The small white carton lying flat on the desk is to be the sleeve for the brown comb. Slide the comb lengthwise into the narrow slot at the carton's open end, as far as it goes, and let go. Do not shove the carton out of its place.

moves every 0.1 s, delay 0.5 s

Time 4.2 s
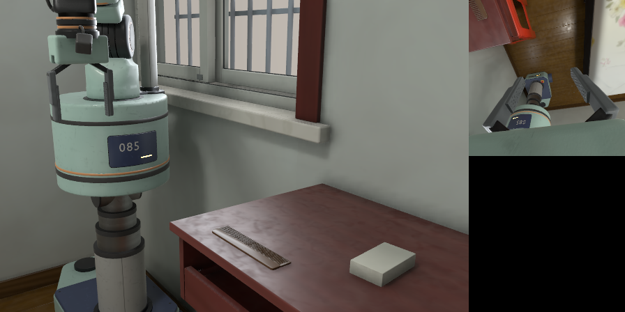C515 R435535447500600500419500442080e416422523

hold
R500502500
R500507500e500508500
R500515500e500516500
R500524501e500523500
R500530501e500527498
R500531501e500528498
R500529500e500527499
R499525500e500526500
R499525500e500526500
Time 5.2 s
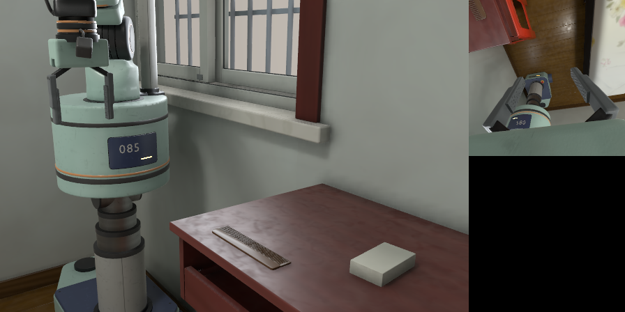C515 R435538447500600500419500442080e416424523

R500524500e500526501
R500526500e500527500
R500526500e500527500
R500526500e500526500
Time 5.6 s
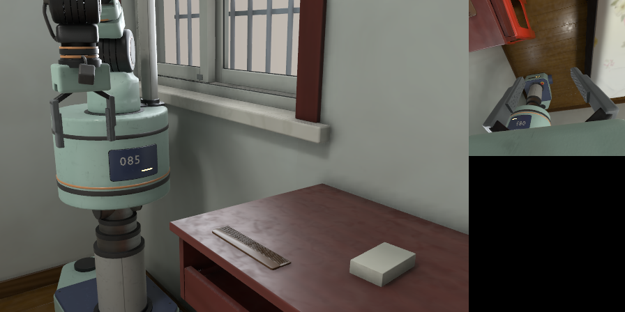C515 R435548447500600500419500442080e416433522

R500521500e500524502
R500514500e500518503
hold
hold
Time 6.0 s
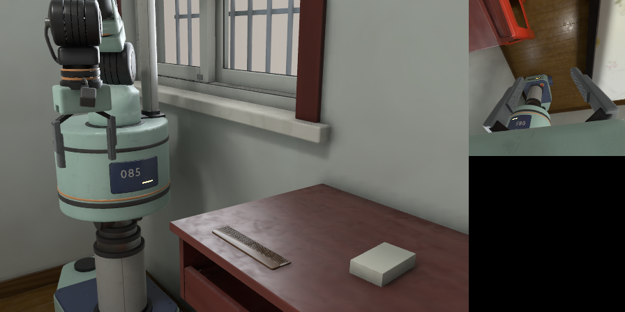C515 R435558447500600500419500442080e416445522

hold
R500500501
hold
hold
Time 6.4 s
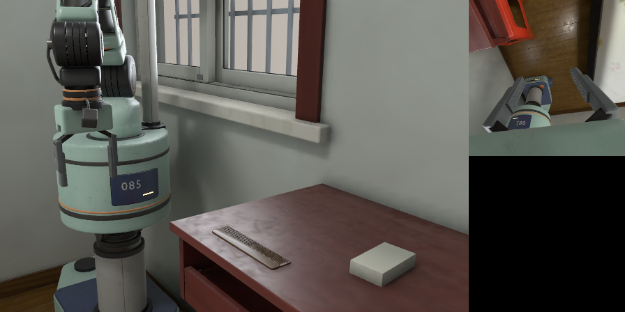C515 R435565447500600500419500442080e416452523

R509501498499500499500
R520501495497500498500
R537503490495500496500
R549504487492500494478
R558505484490500493500
R562506483489500492500
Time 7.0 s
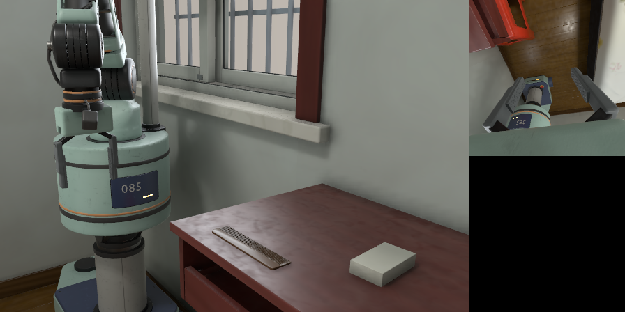C515 R435565447500600500419500442080e416451523

R563507482488500491500
R563508482487500491500
R563509482487500491500
R563509483487500491500
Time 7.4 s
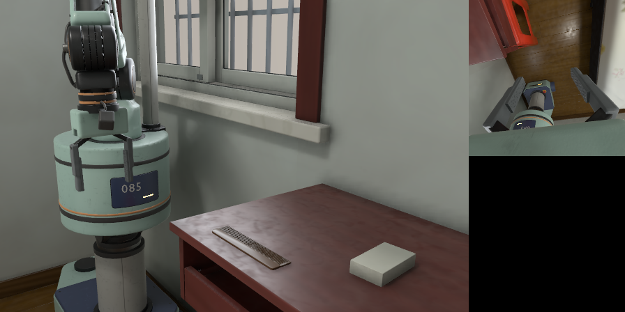C515 R447566443505600494419500442080e421453521

R562512483488500491500
R560513483488500491500
R556516485489500492500
R550517486491500493500
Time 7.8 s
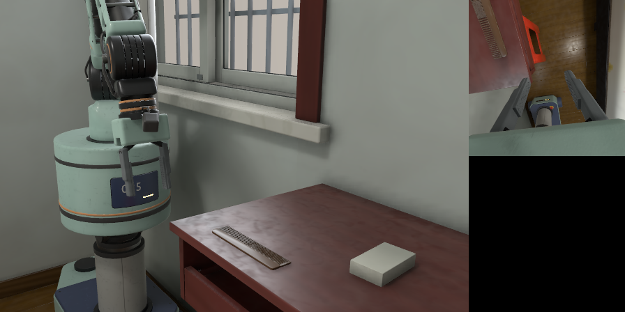C515 R466569438513597481419500442058e427456520

R537516490493500495500
R524513493
R513509497
R507505498
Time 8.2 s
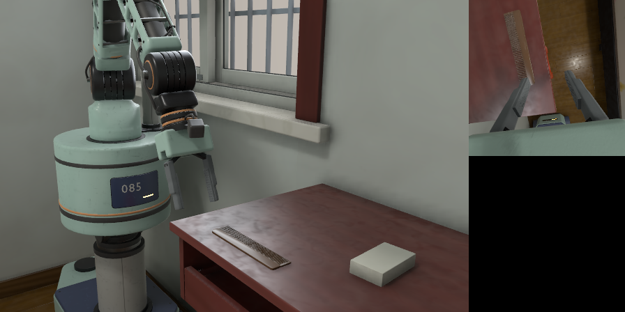C515 R488572432523592468419500442058e436461517

hold
R501501500
hold
hold
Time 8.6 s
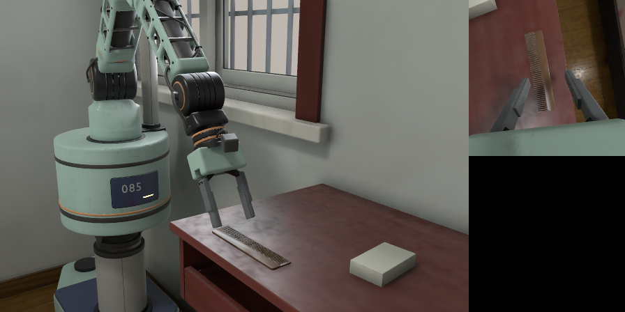C515 R503579427529587460419500442058e445468514

hold
R503506502500500500490
R506512503
R506519503
R504520501
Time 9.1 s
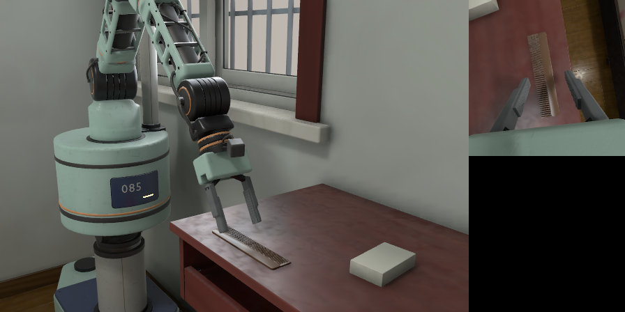C515 R504580427529587459419500442058e446469514

R501517501
R501512500
hold
R500503500
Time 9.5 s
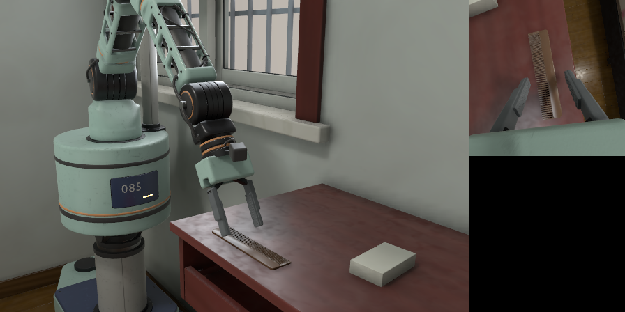C515 R505582428529587460419500442057e447470513

hold
hold
hold
R500502500500500500490
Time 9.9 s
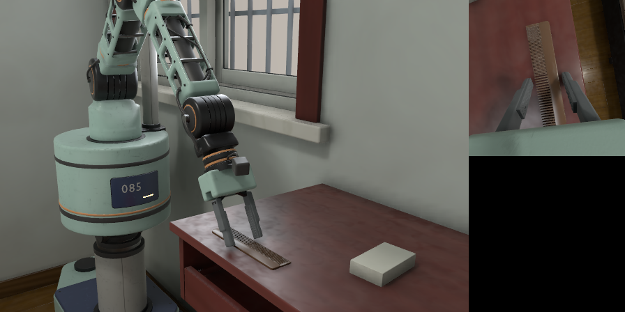C515 R506588428529587459419500442048e449473512

R500502500500500500490
R500502500500500500490
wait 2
R500501501500500500490
R500501501500500500490
R500501501500500500490
R500499501
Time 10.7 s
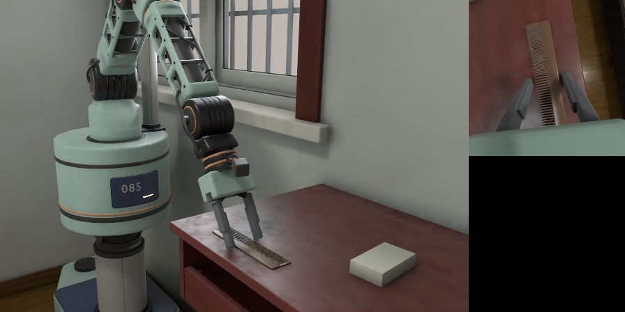C515 R506588428529587459419500442047e449473511

R504491502500501500500
R512483504500502500500
R528477510500506499500
R543478516501510499500
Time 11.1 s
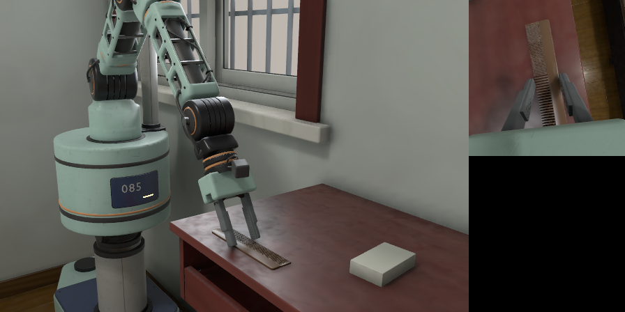C515 R506588428529587459419500442039e449473511

R556484520501514498500
R561490522501516498500
R563497523501517498500
R563501523501517498500
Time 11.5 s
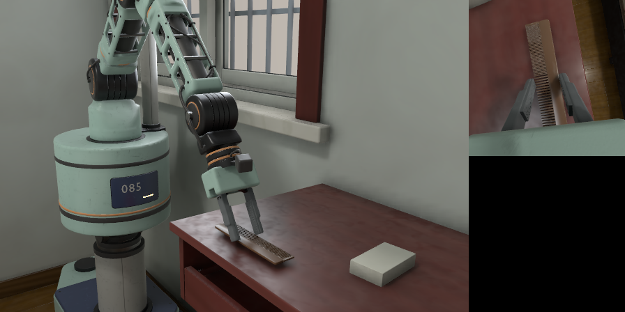C515 R508585429529587459418500443039e450472513

R563504523500517498500
R562507523500517497500
R560509522500516497500
R556510520500514498500
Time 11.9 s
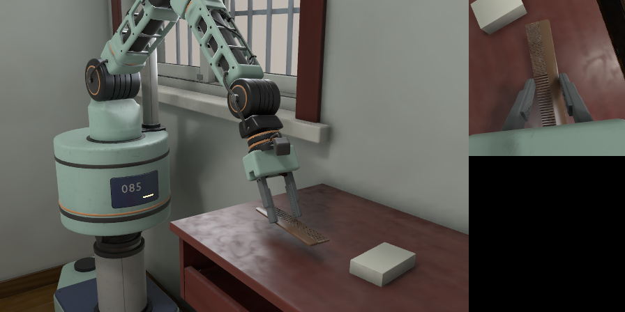C515 R530580436523587456409503459039e471474526

R546509515500510498500
R534507510500507499500
R520504505
R511503502
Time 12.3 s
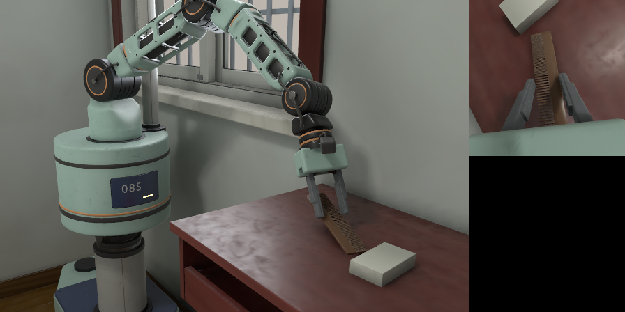C515 R549582443517587453403506477039e486483535

R505502502
hold
hold
R500499500
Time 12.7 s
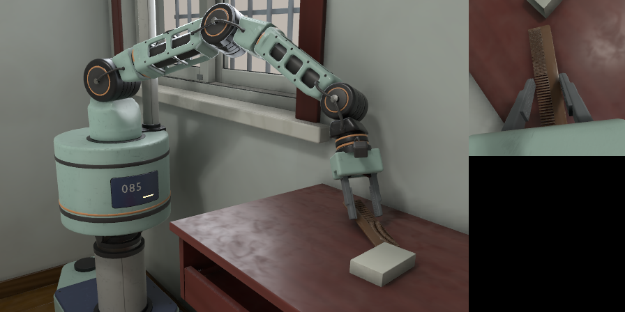C515 R565585447512586451401507489039e497499541

hold
hold
R499499498498500500500
R499499497496499499500
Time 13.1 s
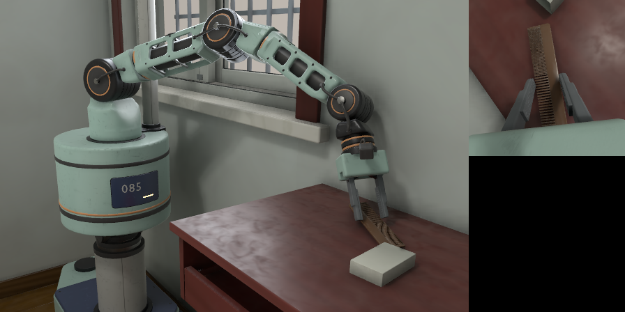C515 R566586448512586451401508489039e497500541

R499498496495498499500
R498498496495498500500
R498498495496499500500
R499499496497499500500
hold
R499499499499500500500
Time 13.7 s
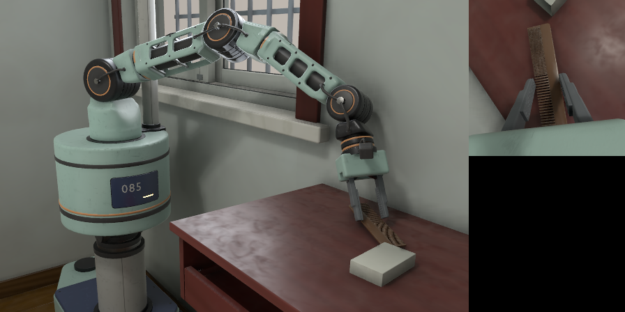C515 R566586447513585449401508488039e498500541

hold
R500499500
hold
R500499499
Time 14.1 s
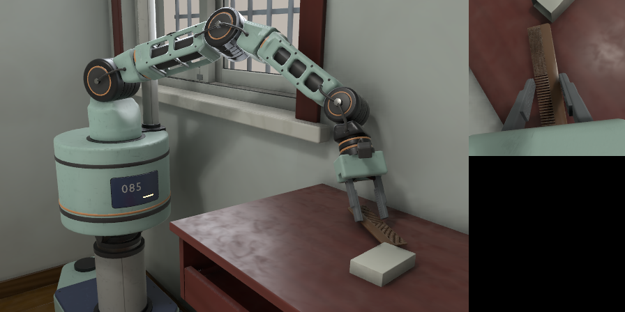C515 R565585445514583445401507486039e498499543

R501499496500501500500
R502500492500503500500
R503501489499504500500
R504501488499504500500
R503501488499504500500
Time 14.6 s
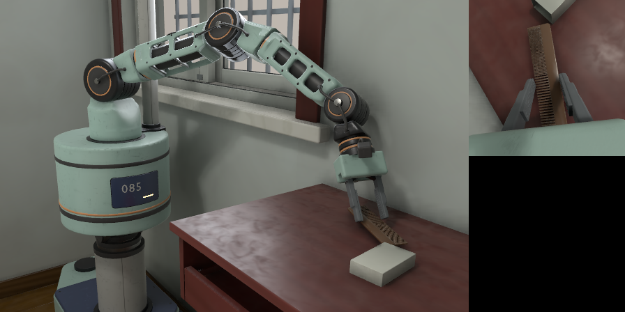C515 R565585445513582445401507487039e498500543

R502503489499504499500
R501504491498503499500
R501503494
hold
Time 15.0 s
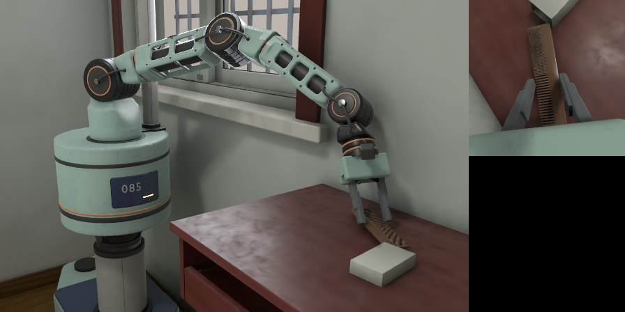C515 R566586443512582444401507490039e499503541

hold
hold
hold
R500500500500500500510
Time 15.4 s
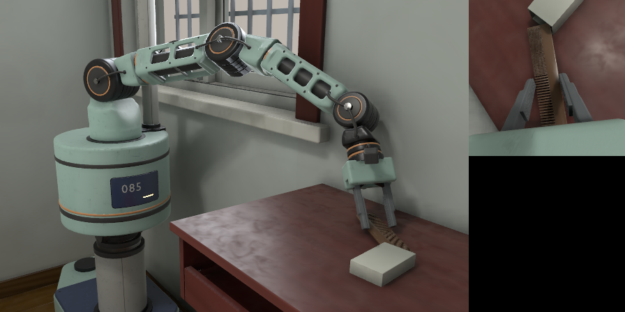C515 R567587439510581442400508494039e499509539

R500500500500500500509
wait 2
R500496500500499501500
R500490500499497502500
R500486500497493503500
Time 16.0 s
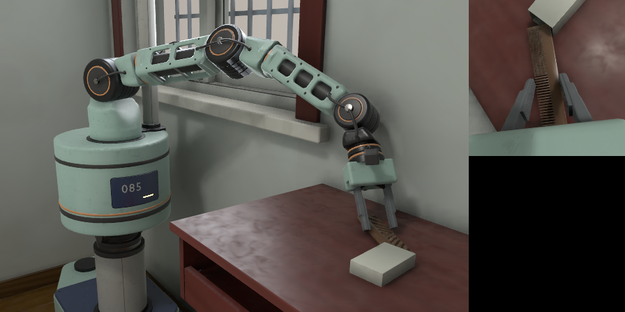C515 R567587438510581442400508494039e499510538

R499485500494488504500
R499486500492484506532
R498487500491481507500
R497488501490480508500
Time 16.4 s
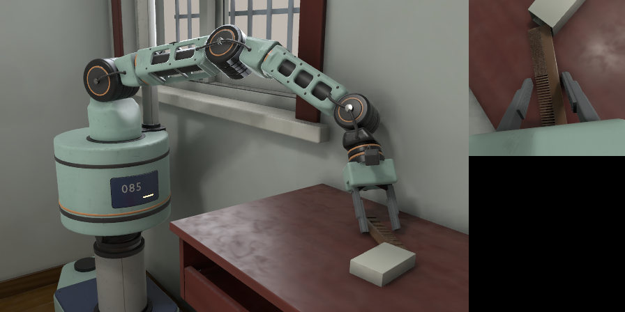C515 R567587438510581442400507494048e499510538

R496489502490480508500
R496490502490480508500
R496491502490480508500
R495492502490480508500
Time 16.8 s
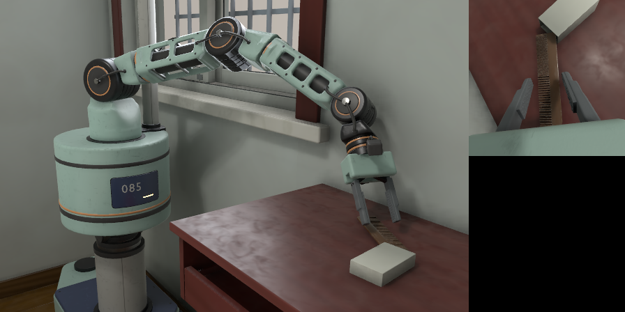C515 R567582438514578438402500479048e499502541

R496493504490480507500
R495494504491481507500
R495494504491481508500
R495494503490480508500
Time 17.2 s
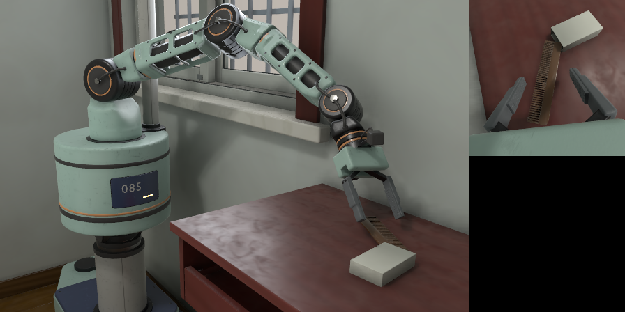C515 R566579439521572434409489459080e498496544

R495495504490480508500
R495496504490480508500
R495496505491480507500
R494496505491480507500
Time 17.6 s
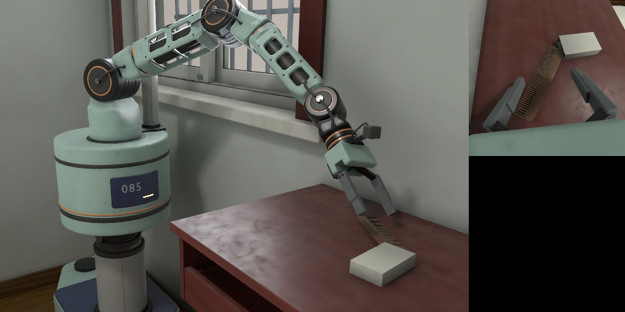C515 R564576440532566432425474439080e495489546

R494497505491480507500
R494498506490480508500
R493499506490480508500
R492499506490481508500
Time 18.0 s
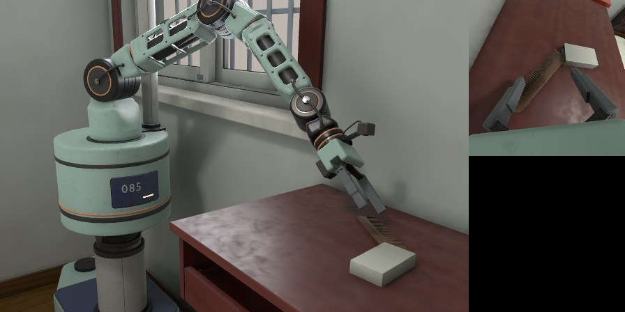C515 R563575441540562433442461429080e493485546

R493501507491480508500e496496498
R494504507491482507500e498499498
R495506506493484506500e499502497
R497507504494489504500e501504497
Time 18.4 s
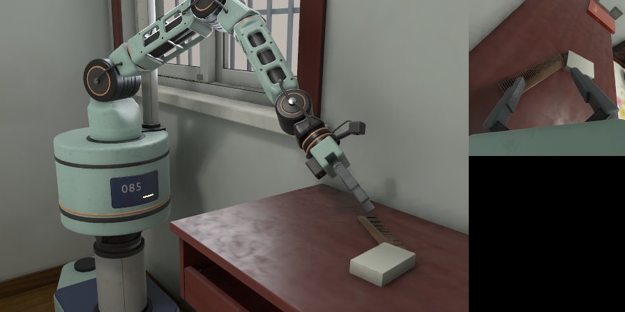C515 R561574443552559438467447422080e489481544

R499509503497493503500e503506498
R501509502e504506499
Re503505500
hold
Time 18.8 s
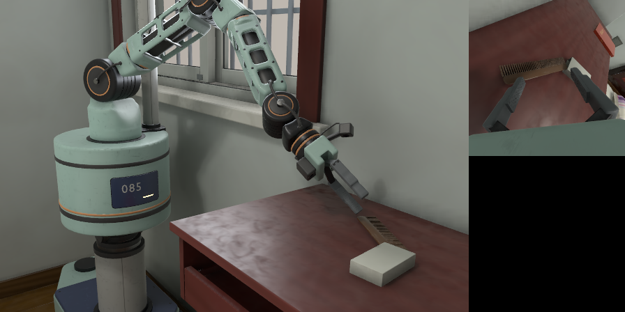C515 R559575445560557444491436424080e488480543

R500500500
hold
hold
R504500500
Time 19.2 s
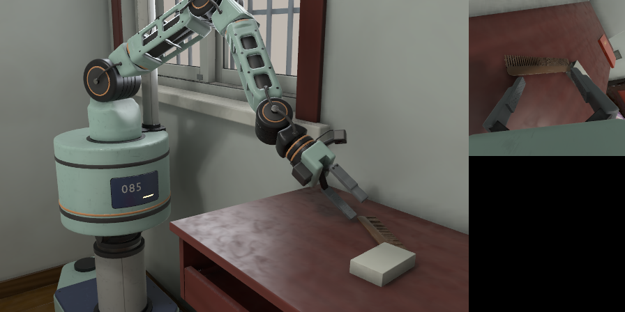C515 R558577446562557447499433426080e489481543

R507500501
R511500501
R513500501
R516500500
R517500499
R519500498
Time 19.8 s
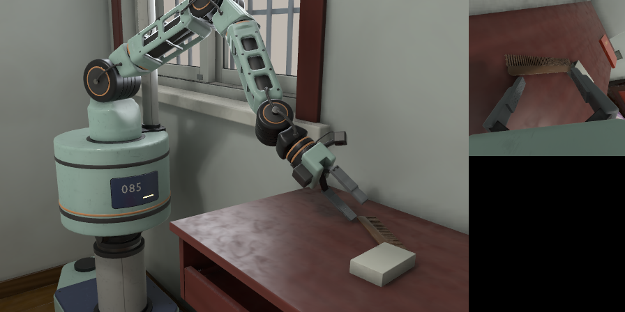C515 R559578446562558447499433426080e489482543

R520500498
R519500497
R517500497
R514500497
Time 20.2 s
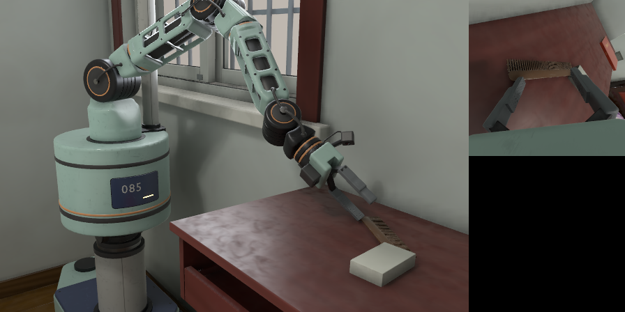C515 R563578446562558447499433426080e490484542

R510500498
hold
R502500499
hold
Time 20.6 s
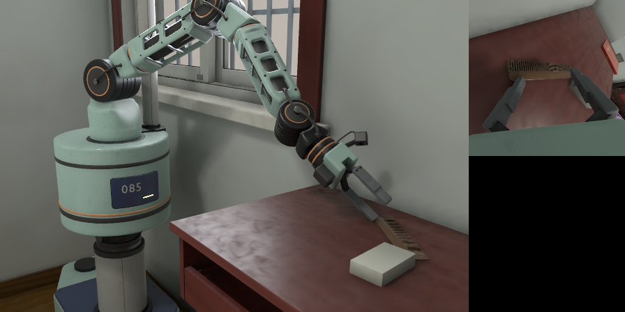C515 R570578445562558447499433426080e490487540

hold
hold
R500495498
R501491496
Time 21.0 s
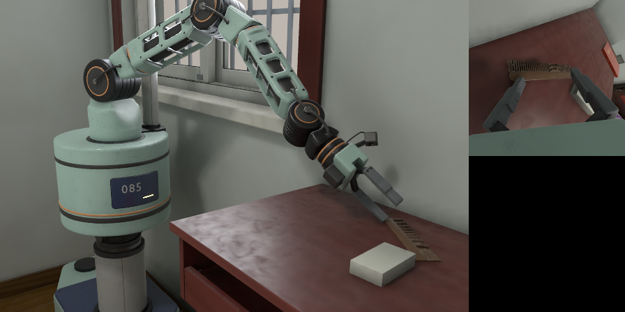C515 R573578445562558447499433426079e490488539

R505490493
R508493492
R509499490
R508503491
R505505494
R502505498
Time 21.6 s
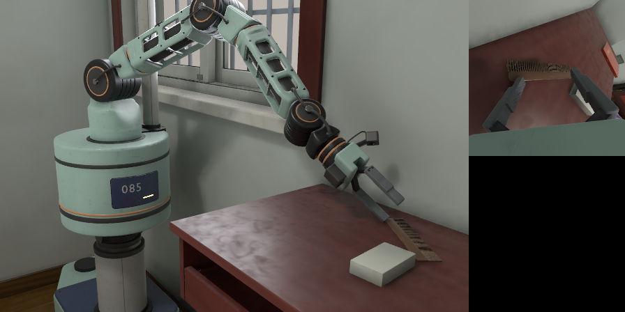C515 R574577444562558447499433426080e490487538

R497504505500499500500
R492501511500497499500
R488501517500495500500
R486501519500494500500
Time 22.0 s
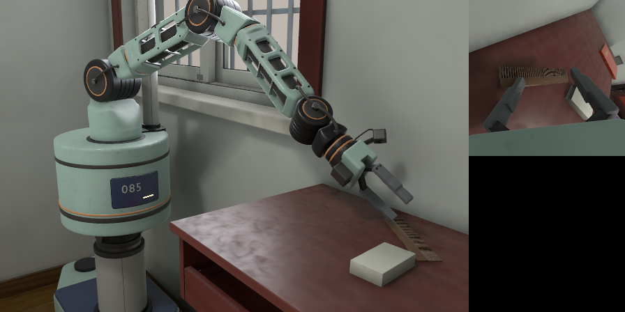C515 R576576441562558447499433426080e487489533

R484501519500493501500
R483502519500493501500
R482502517500493501500
R480502515500493500500
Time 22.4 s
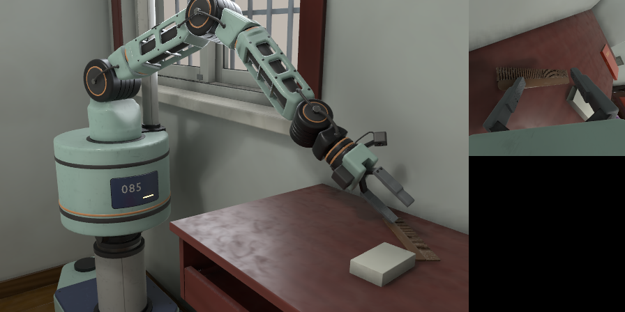C515 R576577442563557448499433426079e488489534

R479502511500493500500
R478502508500493501500
R480502504500494501500
R483502501
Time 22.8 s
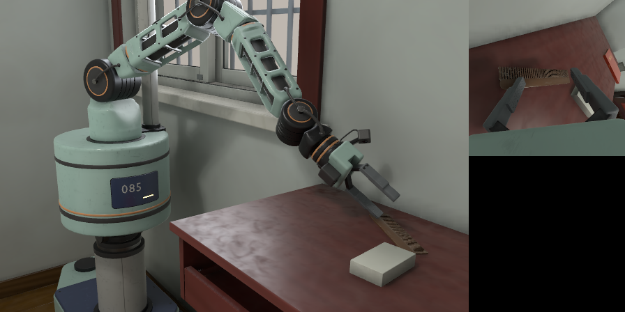C515 R571577448567557453505433426079e488484538

R489502500500497501500
hold
hold
hold
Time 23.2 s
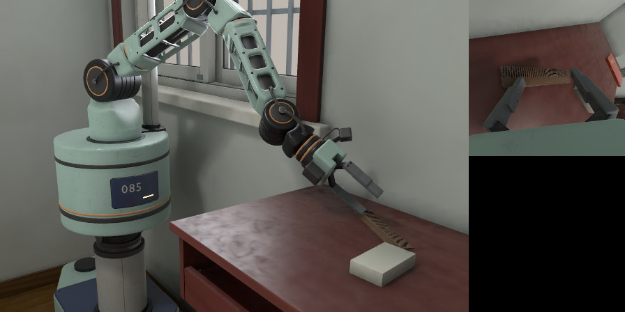C515 R565577452571557458511433427079e485480539

hold
R499497499501503500500
R499493499503506499500e501495506
R500490498505511498500
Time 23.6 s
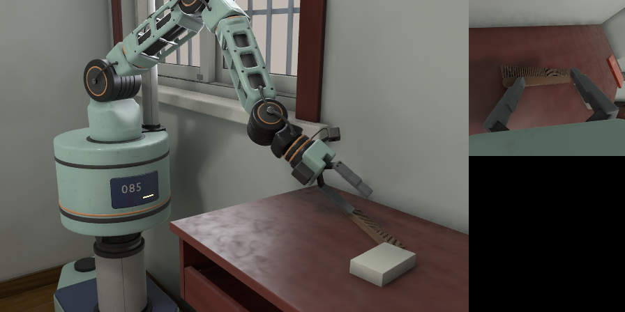C515 R561577453572557461514433427079e483478537

R500490497507515497500
R502493496509518496500
R502495495510520495500
R503497494510521495500
R503499494510521495500
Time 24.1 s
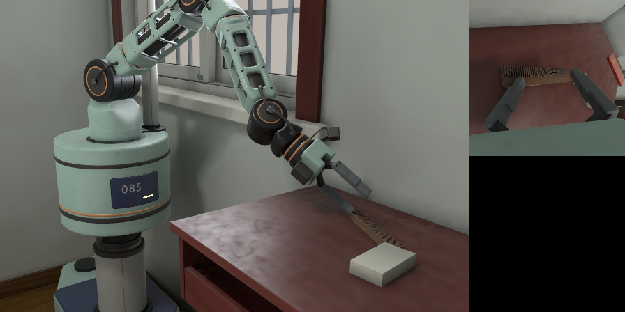C515 R560576452572557460512434426080e483478538

R503500495510521495500
R503501496510521495500
R503501495510521496500
R502501495510521496500
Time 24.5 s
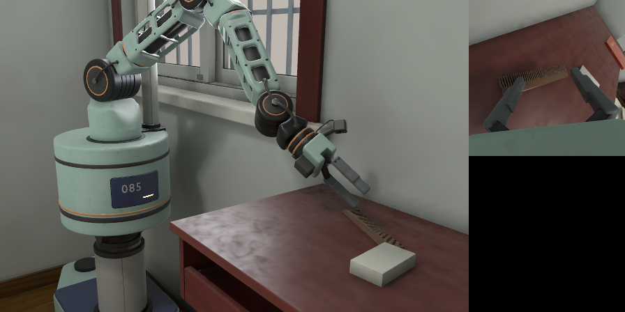C515 R561574451566558452494441419080e484476540

R503502496510521495500
R502503497510520495500
R502503497510520495500
R501502496510521495478
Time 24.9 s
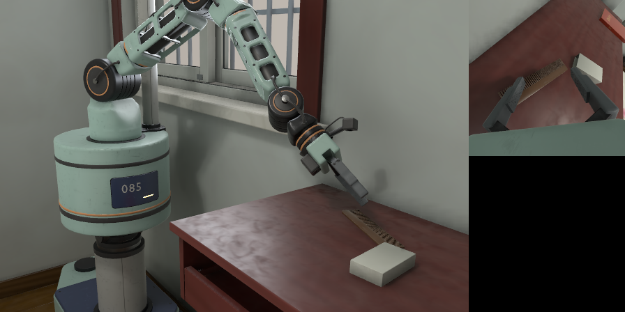C515 R562573449556561444469452418080e486477543

R502503497510521496500
R502504497510521496500
R502504497510521496500
R502504498510521495500
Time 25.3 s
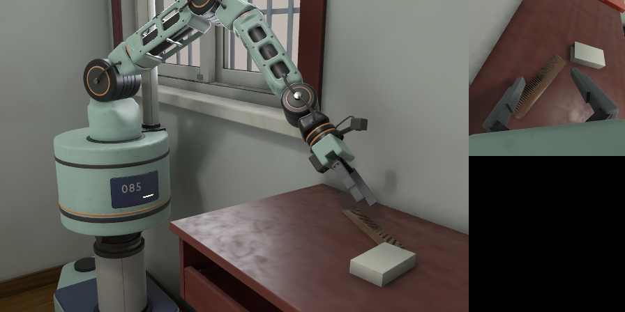C515 R563575447543566439444466424080e489480545

R502504498510520495500
R502504498510520495500
R501505498510520495500
R502506499509520495500
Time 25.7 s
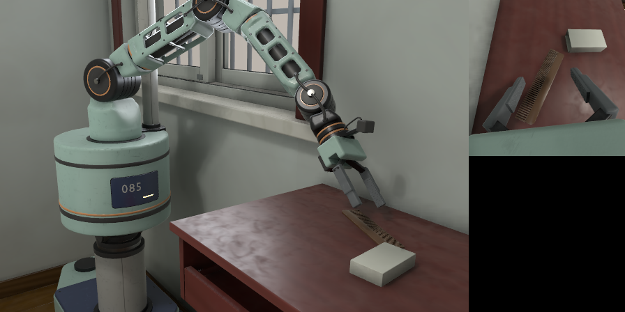C515 R563576446533571438427477435076e491483545

R501506499509519496500
R501506499508517497500
R501505499506513497500
R500504500504508498500
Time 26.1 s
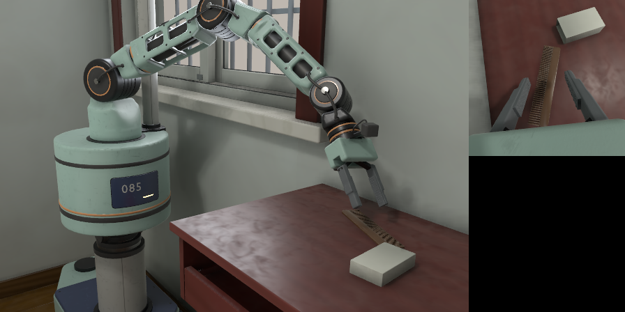C515 R564577445521577440411490456058e494490543

hold
hold
hold
R500506500500500500490
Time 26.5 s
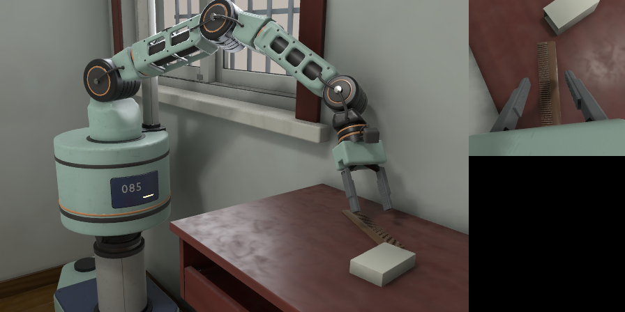C515 R565579445513582444403497474058e496495541

R500513500
R500519500
R499519500
R499514500
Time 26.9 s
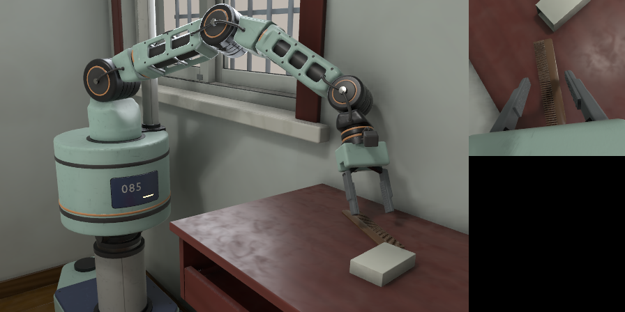C515 R565580445510584447402500481058e496497540

R499510500
R500505500
hold
hold
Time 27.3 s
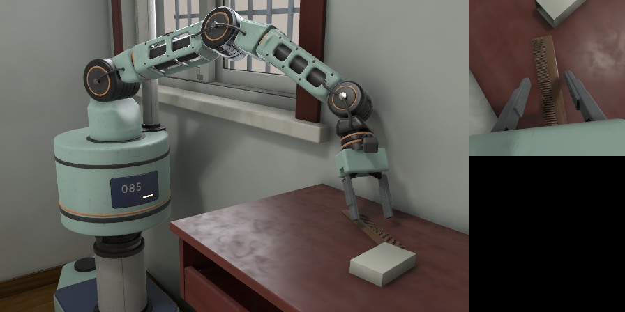C515 R565585445510584447402500481048e497500540

R500502500
R500503500500500500490
R500503500500500500490
R500503500500500500490
